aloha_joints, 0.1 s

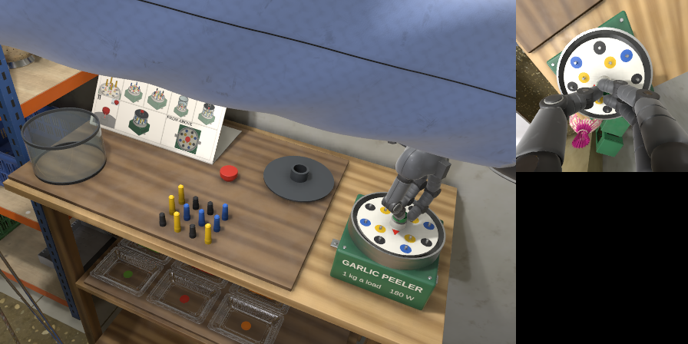R joints 77 54 -94 84 -76 -6 130, 793 -483 165, 0 0 -100, 98 -18 0, 0, tips 0 -10 172, 15 2 171, -15 13 176. Torso joints 914. Camera 114 -701 752, 57 53 -63, 72 -69 7
[1.350, 0.936, -1.633, 1.457, -1.318, -0.110, 2.263, 0.00, 0.000, -0.010, 0.172, 0.015, 0.002, 0.171, -0.015, 0.013, 0.176, 0.914]

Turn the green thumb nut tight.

[1.343, 0.929, -1.630, 1.451, -1.313, -0.112, 2.351, 0.00, 0.000, -0.008, 0.173, 0.015, 0.011, 0.175, -0.015, 0.010, 0.175, 0.912]
